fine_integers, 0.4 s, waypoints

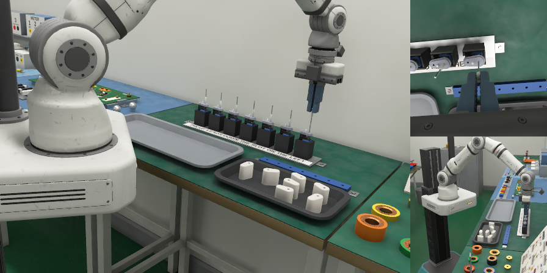R 654 165 950, 0 0 -100, 58 -81 0, 4. Base. Camera 97 -739 1212, 27 90 -33, 96 -26 7
65423,16490,95030,29902,9620,-78,393,0,0,0

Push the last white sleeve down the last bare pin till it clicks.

65384,16427,92879,29900,9616,-61,0,2,0,3
